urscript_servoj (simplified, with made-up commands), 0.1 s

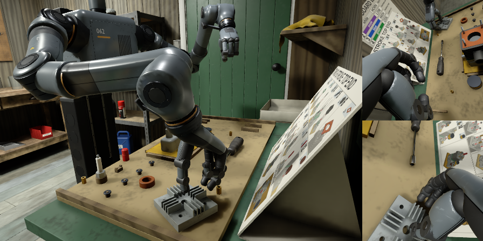R joints 43 42 -28 66 75 -78 -54, 652 -303 58, -7 -16 -98, 39 90 -18, 40, tips 17 19 123, 26 75 125, 6 75 124, -13 40 67. L joints 29 53 -5 123 81 -90 -7, 518 195 285, 0 0 -100, -55 84 0, 10, tips 18 -28 107, 26 -65 109, 6 -44 75, -13 -40 67. Torso joints 671. Base. Camera 848 -650 301, -53 81 -26, 84 54 -5
right: servoj([0.7523, 0.7326, -0.4840, 1.1437, 1.3049, -1.3610, -0.9407])
right: rq_move(149)
right: set_thumb([0.017, 0.019, 0.123])
right: set_index([0.026, 0.075, 0.125])
right: set_middle([0.006, 0.075, 0.124])
right: set_ring([-0.013, 0.040, 0.067])
left: servoj([0.5087, 0.9262, -0.0932, 2.1514, 1.4055, -1.5793, -0.1203])
left: rq_move(228)
left: set_thumb([0.018, -0.028, 0.107])
left: set_index([0.026, -0.065, 0.109])
left: set_middle([0.006, -0.044, 0.075])
left: set_ring([-0.013, -0.040, 0.067])
set_torso([0.671])
set_base([0.000, 0.000, 0.0000])

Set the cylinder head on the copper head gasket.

right: servoj([0.7484, 0.7193, -0.4904, 1.1208, 1.2993, -1.3422, -0.9573])
right: rq_move(150)
right: set_thumb([0.017, 0.018, 0.123])
right: set_ring([-0.013, 0.040, 0.068])
left: set_ring([-0.013, -0.040, 0.066])
set_base([0.000, 0.000, -0.0003])
